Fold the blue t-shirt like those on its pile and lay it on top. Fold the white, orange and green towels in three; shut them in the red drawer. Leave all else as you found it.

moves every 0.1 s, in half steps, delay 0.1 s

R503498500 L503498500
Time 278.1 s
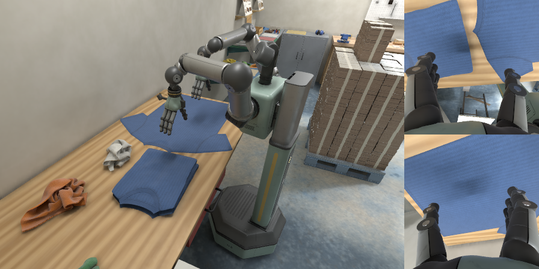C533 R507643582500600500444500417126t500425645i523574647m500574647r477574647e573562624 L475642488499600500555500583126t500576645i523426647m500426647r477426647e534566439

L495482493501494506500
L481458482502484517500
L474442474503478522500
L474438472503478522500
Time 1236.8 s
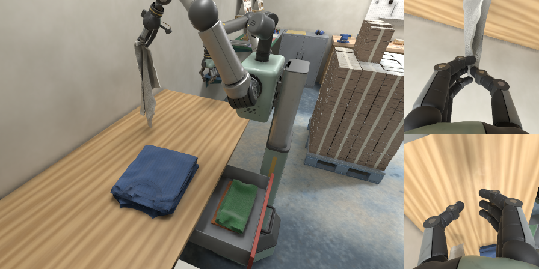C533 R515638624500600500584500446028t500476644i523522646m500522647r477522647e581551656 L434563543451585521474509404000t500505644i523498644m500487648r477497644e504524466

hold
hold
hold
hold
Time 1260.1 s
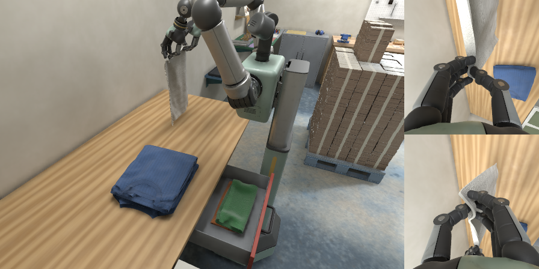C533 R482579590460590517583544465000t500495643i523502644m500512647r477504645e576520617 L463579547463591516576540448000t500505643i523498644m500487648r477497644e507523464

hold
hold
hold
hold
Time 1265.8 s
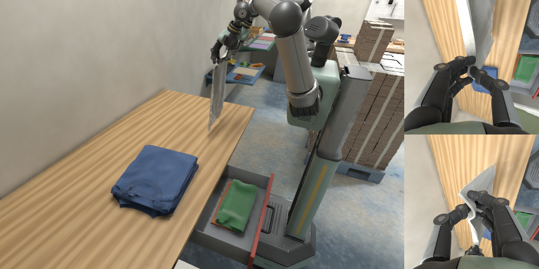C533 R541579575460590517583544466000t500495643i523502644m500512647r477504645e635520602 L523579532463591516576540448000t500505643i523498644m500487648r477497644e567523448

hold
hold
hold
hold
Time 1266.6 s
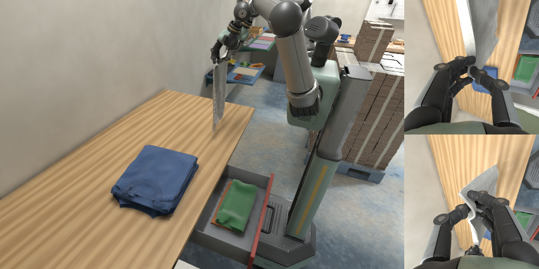C533 R541579575460590517583544466000t500495643i523502644m500512647r477504645e635520602 L523579532463591516576540448000t500505643i523498644m500487648r477497644e567523448

hold
hold
hold
hold
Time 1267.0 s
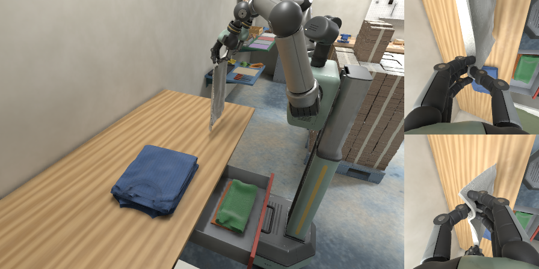C533 R541579575460590517583544466000t500495643i523502644m500512647r477504645e635520602 L523579532463591516576540448000t500505643i523498644m500487648r477497644e567523448

hold
hold
hold
hold
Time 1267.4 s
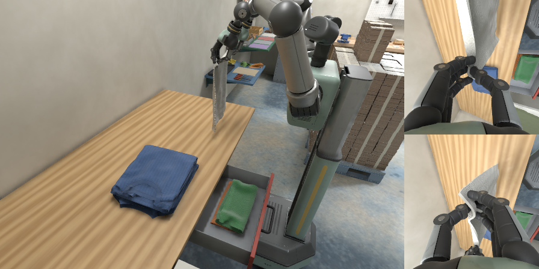C533 R541579575460590517583544466000t500495643i523502644m500512647r477504645e635520602 L523579532463591516576540448000t500505643i523498644m500487648r477497644e567523448

hold
hold
hold
hold
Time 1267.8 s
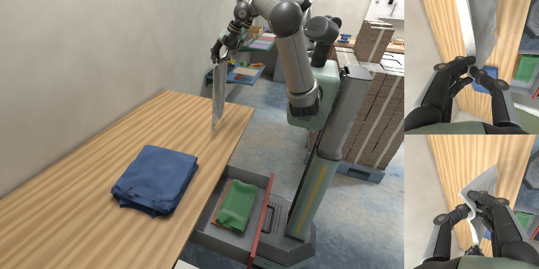C533 R541579575460590517583544466000t500495643i523502644m500512647r477504645e635520602 L523579532463591516576540448000t500505643i523498644m500487648r477497644e567523448

hold
hold
hold
hold
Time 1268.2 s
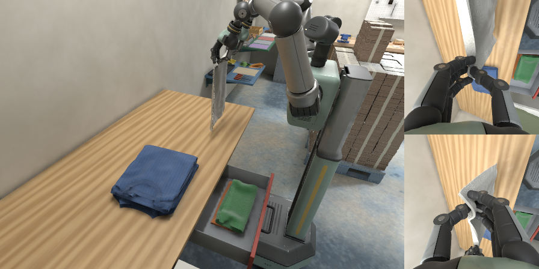C533 R541579575460590517583544466000t500495643i523502644m500512647r477504645e635520602 L523579532463591516576540448000t500505643i523498644m500487648r477497644e567523448

hold
hold
hold
hold
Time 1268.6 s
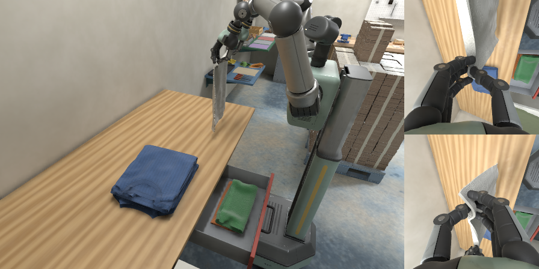C533 R541579575460590517583544466000t500495643i523502644m500512647r477504645e635520602 L523579532463591516576540448000t500505643i523498644m500487648r477497644e567523448

hold
hold
hold
hold
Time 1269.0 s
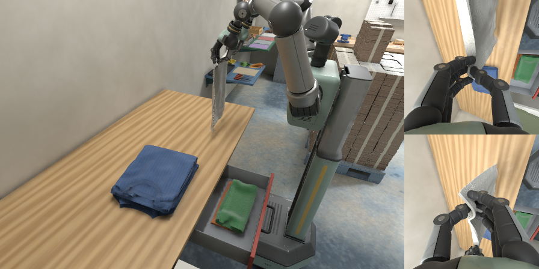C533 R541579575460590517583544466000t500495643i523502644m500512647r477504645e635520602 L523579532463591516576540448000t500505643i523498644m500487648r477497644e567523448

hold
hold
R519500492497500498500 L517500491497504498500
R535500485497502495500 L534500483494508495500
R542500482496502492500 L542500480494510495500
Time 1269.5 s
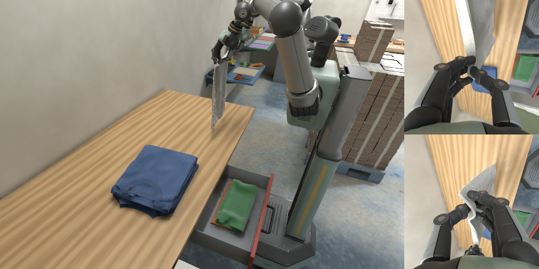C533 R543579574461591516584542465000t500495643i523502644m500512647r477504645e635520602 L525579531464592516575538446000t500505643i523498644m500487648r477497644e567523448

R542500482496500492500 L542500480493510497500
R542502482496500492500 L540502478491512495500e524490489
R541502484496502489500 L539502480492512494500e534486486
R541502484496502489500 L541502481492510494500e526490487
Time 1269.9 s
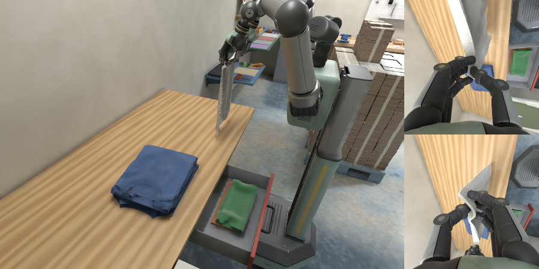C533 R552580570467593514586536464000t500495643i523502644m500512647r477504645e638519603 L534580527468594514571533438000t500505643i523498644m500487648r477497644e570522445

R541502484496500492500 L541502481492510494500r500501500e516496490
R540502486497500495500 L539502483494512495500
R541502484497502495500 L541502481494514495500
R541504484497502495500 L541502481494514495500
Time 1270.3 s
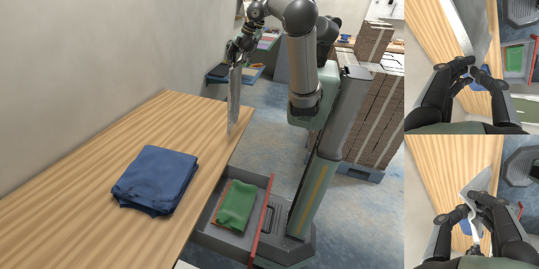C533 R561580566473595511588530463000t500495643i523502644m500512647r477504645e641519603 L543580524473596512566527430000t500505643i523497644m500487648r477498644e574521441

R541504484497500495500 L541502481493512497500
R541504484498500493500 L541502481493512497500
R542504482498500493500e516498500 L542504482494514495500
R541504484497500495500 L539506483494516495500m500514495
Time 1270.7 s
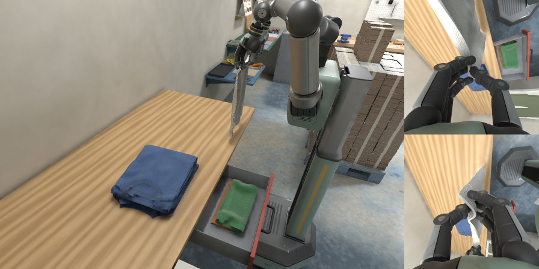C533 R569581563477597510589525462000t500495643i523502644m500512647r477504645e643520605 L551581520477597510560522423000t500505643i523498644m500487648r477498644e576521438

R541506484497500495500 L539508483494516495500
R538514484498500493500 L538514484494514495500
R531522487498500493500 L532520485494510495500
R526528490497500495500 L524528489497508495500
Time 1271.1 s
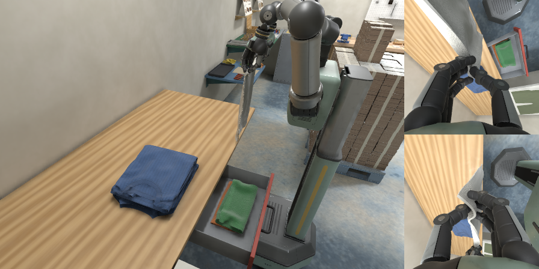C533 R578584559481598508590520462000t500495643i523502644m500512647r477504645e646520607 L559584516481598508552516416000t500505643i523498644m500487648r477498644e577522435

R521532493498500496500 L519530492497506495500
R511520496 L512520494
hold
R504498498
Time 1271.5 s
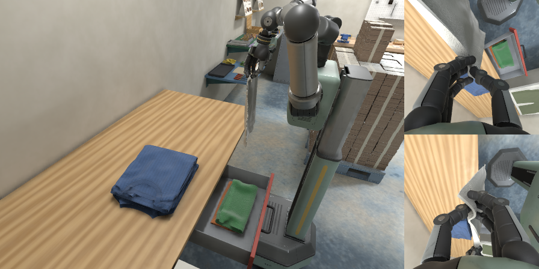C533 R581589558484598507591518462000t500495643i523502644m500512647r477504645e645522610 L562589515484599506549513414000t500505643i523498644m500487648r477498644e574523434

hold
hold
hold
hold
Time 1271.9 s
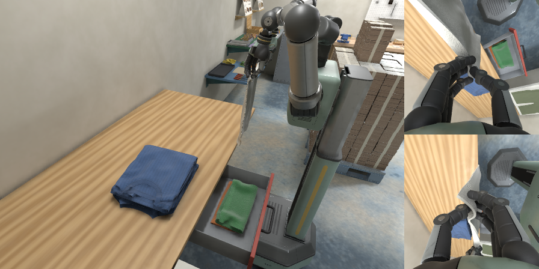C533 R581589558484598507591518462000t500495643i523502644m500512647r477504645e645522610 L563589515484599506549513414000t500505643i523498644m500487648r477498644e573523434

hold
hold
hold
hold
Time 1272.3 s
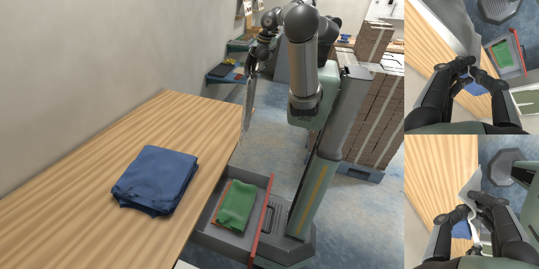C533 R581589558484598507591518462000t500495643i523502644m500512647r477504645e645522610 L563589515484599506549513414000t500505643i523498644m500487648r477498644e573523434

hold
hold
hold
hold
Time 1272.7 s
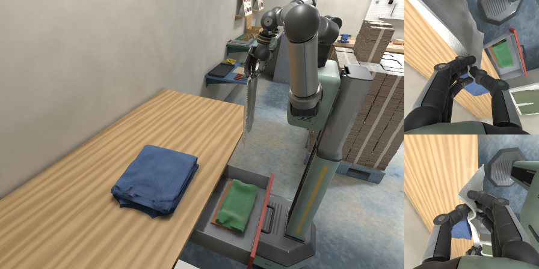C533 R581589558484598507591518462000t500495643i523502644m500512647r477504645e645522610 L563589515484599506549513414000t500505643i523498644m500487648r477498644e573523434

hold
hold
hold
hold
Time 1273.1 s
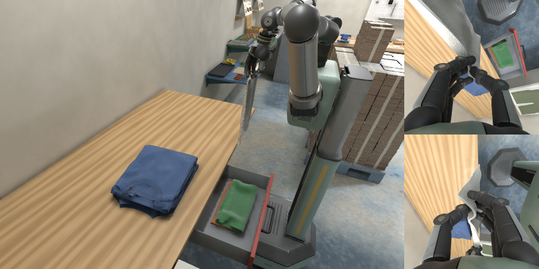C533 R581589558484598507591518462000t500495643i523502644m500512647r477504645e645522610 L563589515484599506549513414000t500505643i523498644m500487648r477498644e573523434

hold
hold
hold
hold
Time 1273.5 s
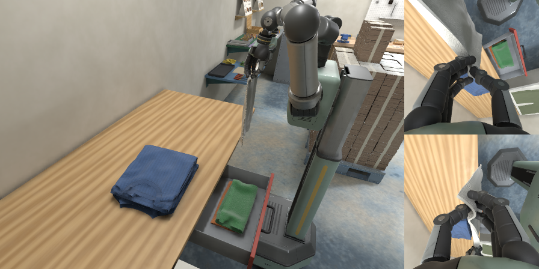C533 R581589558484598507591518462000t500495643i523502644m500512647r477504645e645522610 L563589515484599506549513414000t500505643i523498644m500487648r477498644e573523434

hold
hold
hold
hold
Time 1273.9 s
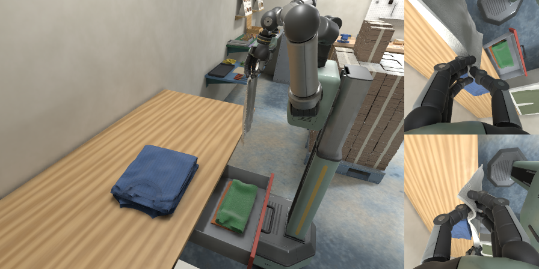C533 R581589558484598507591518462000t500495643i523502644m500512647r477504645e645522610 L563589515484599506549513414000t500505643i523498644m500487648r477498644e573523434

hold
hold
hold
hold
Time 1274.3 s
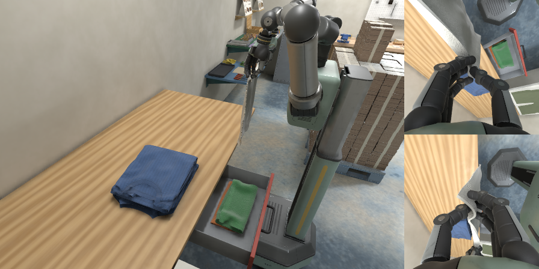C533 R581589558484598507591518462000t500495643i523502644m500512647r477504645e645522610 L563589515484599506549513414000t500505643i523498644m500487648r477498644e573523434

hold
hold
hold
hold
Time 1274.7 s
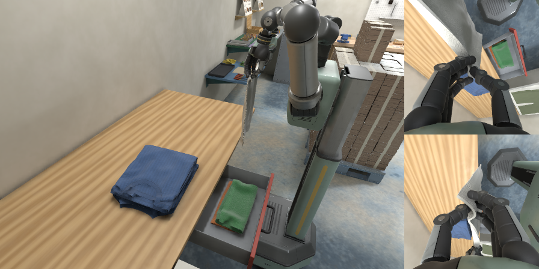C533 R581589558484598507591518462000t500495643i523502644m500512647r477504645e645522610 L563589515484599506549513414000t500505643i523498644m500487648r477498644e573523434

hold
hold
hold
hold
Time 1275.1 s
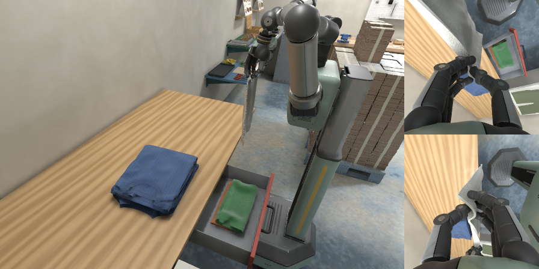C533 R581589558484598507591518462000t500495643i523502644m500512647r477504645e645522610 L563589515484599506549513414000t500505643i523498644m500487648r477498644e573523434

hold
hold
hold
R503530500 L503530500
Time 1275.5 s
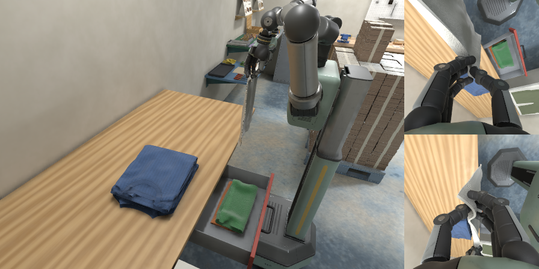C533 R581589558484598507591518462000t500495643i523502644m500512647r477504645e645522610 L563589515484599506549513414000t500505643i523498644m500487648r477498644e573523434

R503560500 L504562498
R502572501e471518523 L501572498
R499572502e472516519 L500570500e443530508
R498570503 L497570500503498500500
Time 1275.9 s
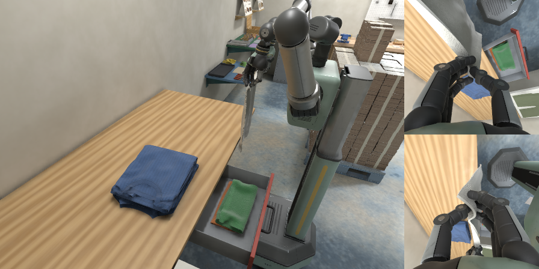C533 R581602558484598507591518462000t500495643i523501644m500512647r477504645e640525614 L562602515484599506549513414000t500505643i523498644m500487648r477498644e567526434

R493568505 L492568504503496500500
R487568507 L485568506500496500500
R480564509 L481564508500496500500
R474564513500500500500e455518502 L474564510501492498500e464520525
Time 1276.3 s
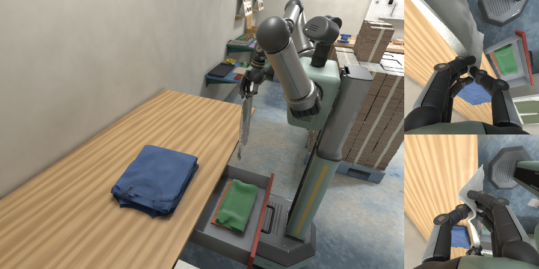C533 R578617559484598507591517461000t500495643i523501644m500512647r477504645e631529617 L560617516484599506552513415000t500505643i523498644m500487648r477498644e556532438

R470562515e455520502 L470562512503488500500e466520527
R466558517500500500500e453524504 L466556514503486500500e465524531
R462554518498500499500e455526502 L461552517501484498500e465526531
R455550521 L457550519502482497500e466528529
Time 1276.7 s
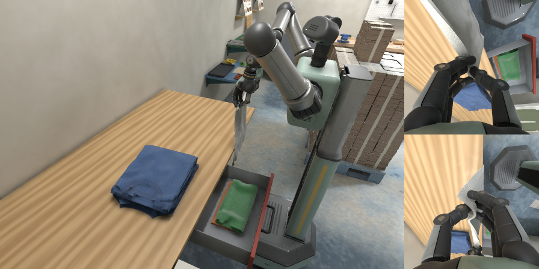C533 R570631562485599506591516461000t500495643i523501644m500512647r477504645e621533617 L552631519485599506559514421000t500505643i523499644m500487648r477498644e548537444

R454546522500500500500 L454548519504480498500
R451544523501500498500 L451544520503482500500
R448544523500500497500 L447542522501482498500
R448542523 L446542523501482498500
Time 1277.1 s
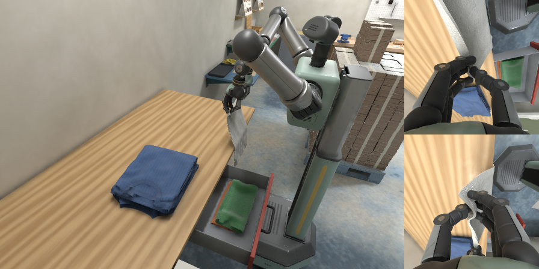C533 R560641567487599506591515461000t500495643i523501644m500512647r477504645e612539618 L542641524487599505570513430000t500505643i523499644m500487648r477498644e541543450

R450540524 L448542523503482500500
R450540524500500500500 L450542521503484500500e479528527
R451542523 L450540521501486498500e480526528
R451542523498500499500 L447542522501486498500e479530529
